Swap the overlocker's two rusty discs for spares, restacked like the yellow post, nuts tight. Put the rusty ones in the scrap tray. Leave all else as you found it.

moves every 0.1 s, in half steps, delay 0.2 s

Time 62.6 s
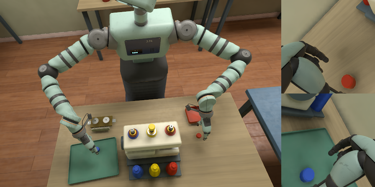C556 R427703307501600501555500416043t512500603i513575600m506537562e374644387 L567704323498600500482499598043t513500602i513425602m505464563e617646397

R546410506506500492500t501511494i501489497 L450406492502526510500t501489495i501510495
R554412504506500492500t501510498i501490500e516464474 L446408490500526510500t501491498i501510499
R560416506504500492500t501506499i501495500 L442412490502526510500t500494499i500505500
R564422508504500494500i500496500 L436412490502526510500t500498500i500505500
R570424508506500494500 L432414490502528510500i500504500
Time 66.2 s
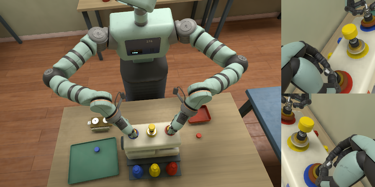C556 R481664312521597514555500416005t515527591i515552592m505537563e396630364 L522664314478597511545500589005t515474591i515448592m505464563e599635376

Rt500500498i501498498m500500499 Lt500500499i500501499m500500499
Rt500504497i501496497m500500497 Lt500496498i500502498m500500498
Lt501493498i501504497m500500497
Rt500505498i500495498m500500497 Lt501495498
Rt501505498m500500497 Lt501494498i501506497m500500497
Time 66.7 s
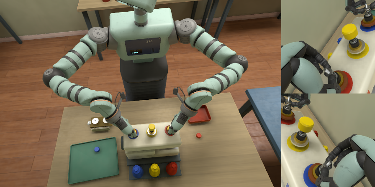C556 R481664312521597514555500416004t515526589i516549591m505537561e396630364 L522664314478597511545500589005t515475590i515451591m505464561e599635376

R500494502t501505499 L500494502i501506498m500500497
R500482502i501494498m500500497 L500482502
R500466502t500506499 L500466502m500500497
R498450504 L500452502
R496444504t500507497i501494497m500500498 L504446502
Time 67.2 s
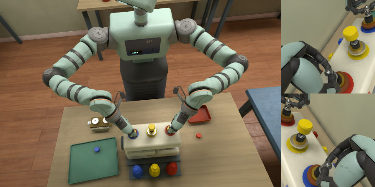C556 R481661312521597514555500416003t515527590i515549592m505537557e396629364 L522661314478597512545500589004t515474590i516452592m505464557e599635376

R478456502 L520456498t500494498m500500498
R456474500 L538476492
R432502500m500500498 L560506484
R412526498 L576530478m500499498
R412548498 L578554478
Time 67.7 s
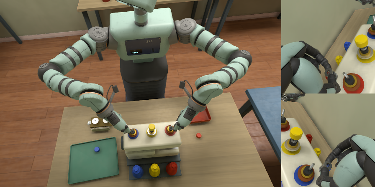C556 R471652312521597514555500416003t514527590i515549592m506537554e390625368 L530653312478597511545500589004t514474590i516452592m505463554e602630378

R418562500 L572568480
R430576500 L562580484
R440584500 L552586488
R452592500 L542592490
R460596500 L534596492
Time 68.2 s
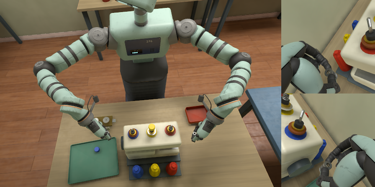C556 R452669311521597514555500416003t514527590i515549592m506537553e380631377 L548670307477597512545500589004t514474590i516452592m505462553e607639383

R470598502 L526600494
R478600502 L520600496
R484600502 L514598498
R490596502 L508594500
R496580502t501506498m500501499e516540496 L504578502
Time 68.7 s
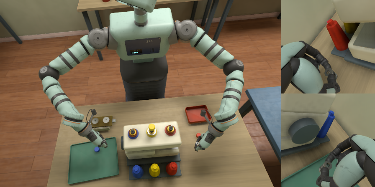C556 R443697310521597514555500416003t514527590i515549592m506537553e377644383 L556698304478597512545500589004t514474590i516452592m505462553e607653387

R500562502 L502560502
R500546502 L500544502
R500536504 L500534502
R500524502 L500524502
R502512502 L500514504
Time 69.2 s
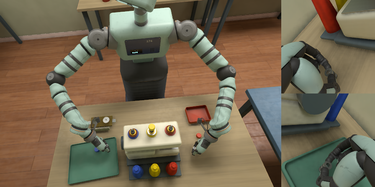C556 R441717311521597514555500416004t514527590i515549592m506538552e380656383 L556718304478597512545500589004t514474590i516452592m505462553e602664388

R500504502
L500498502
hold
L500496502
hold
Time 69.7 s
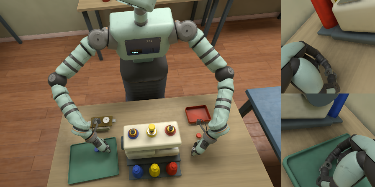C556 R441719310521597514555500416004t514527590i515549592m506538552e381657383 L556721304478597511545500589004t514474590i516452592m505462553e601665388

hold
R500496502500498500500t501503499i501496498 L500496502500498500500t501497499i500503498
Rt500499500i500499500 Lt501500500i500501500
Ri500501500 Lt500501500i500499500
Rt500498500i500502500 Lt499502500i500498500
Rt500498500i500503500 Lt499502500i500497500
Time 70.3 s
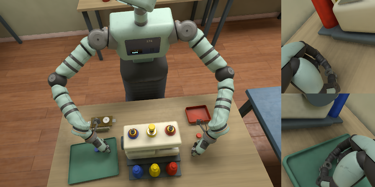C556 R441719310521597514555500417004t515527591i515549592m506538552e381657383 L556721304478597511544500590004t515474591i516452592m505462553e601665388

Rt500497500i500503500 Lt500503500i500497500
Rt499494501i499508500m500499504 Lt500506500i499492500m500501504
R502494502t500496500m500498506 L500494502t500504500m500501506
R502482502m500499507 L500482502t500502500m500502506
R500466502m500500506 L500466502m500500505
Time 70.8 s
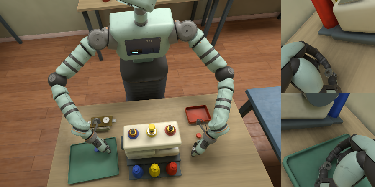C556 R441719310521597514555500417010t514522591i515554592m506538553e381657383 L556721304478597511544500590011t514478591i515447592m505463553e601665388

R500444502m500500504 L500446504m500500504
R502426502m500500503 L500430504m500499503
R504412504i500500499 L496414504
R508400502 L494400504
R514396502 L490396504
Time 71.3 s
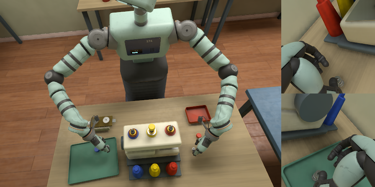C556 R442706310521597514555500417015t514520591i514559592m506536562e378648383 L556707304478597511544500590015t514480591i515442592m505464562e606658388

R520396502 L484396506
R526396502 L476398510
R534398504 L470400512
R544404504 L464404514
R552408504 L456406516
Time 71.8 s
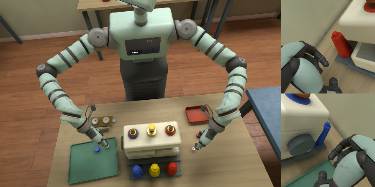C556 R446681311521597514555500417015t514520591i514559591m505536562e377637381 L552682306478597511544500590015t514480591i515442592m505463562e608646386

R562416504 L446412518
R574424506 L436420522
R584438506 L426434524
R588454506 L420450526
R578480506 L430476524
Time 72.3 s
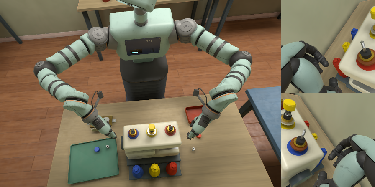C556 R464655311521597514555501417015t514520591i514559591m505536562e388626370 L537656310478597511544500590015t514480591i515442592m505463562e603632379

R562502506 L446500520
R536522504 L470520512
R514536502 L490534506
R504542502 L498540502
R500544504 L500542502
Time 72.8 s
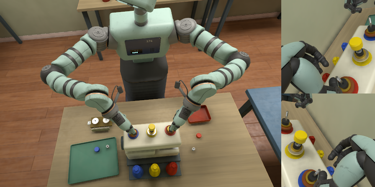C556 R480654312520597515555501417015t514520591i514559591m505536562e396626364 L523654315478597511544500590015t514480591i515442592m505463562e599631375

R500540504 L500538502
R498532502498502500500 L500532502
R498522502 L500522502
R500514502500500500500 L500514504
hold
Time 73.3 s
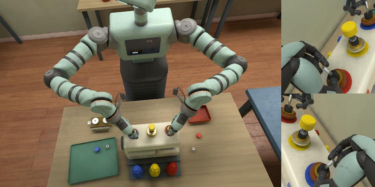C556 R481666312521597514555500416015t514520591i514559591m505536562e396633365 L522666314478597511544500590015t514480591i515442592m505463562e600638376

hold
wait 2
Rt500503500i500498500 Lt500497500i500503500
Rt500505500i500495501 Lt500495500i500506500
hold
Ri501495500 Li501506500
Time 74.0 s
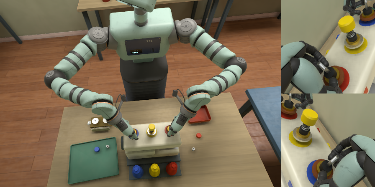C556 R481668312521597514555500416014t515520591i514558591m505536562e396633365 L522668315478597511544500590014t514480591i515442592m505463562e600639376

Rt500502500i501494500 L500498502t501498500i501506500
Ri501494500 Lt500502500i500502499
Rt500499499i500498499 Lt500499498i500503497m500500499
Rt500502498i500497497m500500498 Lt500496497i501505496m500500497
R500498504t501505497i501495496m500500497
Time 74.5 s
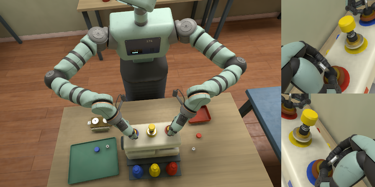C556 R481668312521597514555500416007t514524591i515552593m506536562e396633365 L522668315478597511544500590008t514477591i515448592m505463562e600639376

Ri501496497 Lt501494498i501506498m500500497
R500494504t501506498i501494498m500500497 L500494504m500500497
R500480502m500500497 L500480502
R500464502 L500464502m500500497
R500448504m500500497 L500448502
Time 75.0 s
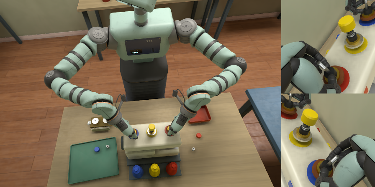C556 R481667312521597514555500416006t515525590i515552592m506537559e396633364 L522667315478597511544500590007t515475590i515448592m505463558e600638376

R498436502 L500438504
R494440500 L504438506m500500498
R488450496m500500498 L512444506
R464470480 L530466510
R440492464 L548490516m500499498
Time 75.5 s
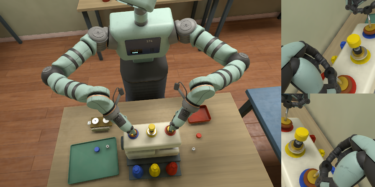C556 R480655312521597514555500416006t515525590i515552592m506537555e396626364 L523655315478597511544500590007t515475590i515449592m505463555e599631376

R426520458i501493497m500501499 L562524522
R422540456 L570552524
R428558460 L568570524500502500500
R436572464 L560580520
R444582468e496538504 L548588518
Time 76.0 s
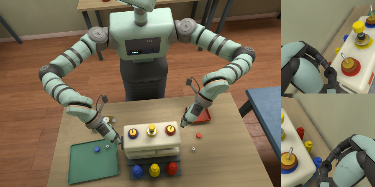C556 R464656302521597514555500417007t515525590i515551592m506537553e391629367 L536657319478597511544500590007t515475590i515449592m505462552e609632385

R452588474e500542504 L538594514
R460592480 L530598512
R468598484 L524598510
R478602490 L518600508
R484602494 L514600506
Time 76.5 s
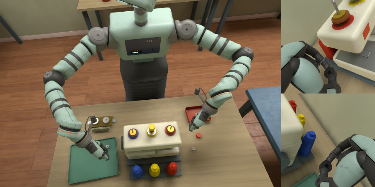C556 R449680293521597514555500417007t515525590i515551592m506538553e390641370 L549682323477597511545500589007t515475590i515449592m505462552e617643396

R490594496 L508594506
R494586498 L504584504
R496570500 L502568502
R498556502 L500552502
R500544504 L500540502
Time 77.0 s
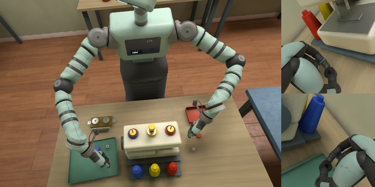C556 R445710291521597514555500416007t515525590i515551592m506538553e395657370 L553712324477597512545500589007t515475590i515449592m505462552e614659400

R502534504 L500532502
R500524502 L500524502
R500512502 L500512502
R500504502 L500504502
hold
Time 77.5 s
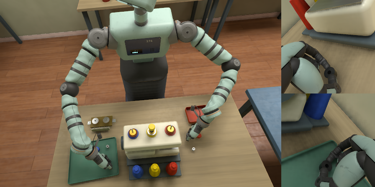C556 R445721291521597514555500416007t515525590i515551592m506538553e398662371 L553722324478597511545500589007t515475590i515449592m505462552e612664401

hold
hold
Rt500503499i501496498 Lt500498499i501504498
R500496502500498500500t500500501i500499500 L498496502500498500500t499500500i500501500
Rt500499500i500501500 Lt500501500i500499500
Rt500498500i500502500 Lt500502500i500498500
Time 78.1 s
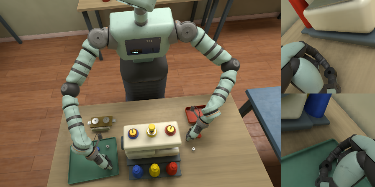C556 R445721291521597514555500417007t515525590i515552592m506538553e399663371 L553722324478597511545500590007t515475590i515448592m505462552e612664401

Rt500497499i500503499 Lt500503500i500497500
Rt500497500i500503500 Lt500503500i500497500
Rt499492501i499509500m500499503 Lt499507500i499492499m500501504
R500494504t499495500i499507500m500500505 L500494502t499505500m500502506
R500482504t499497500m500500505 L500482502m500501507
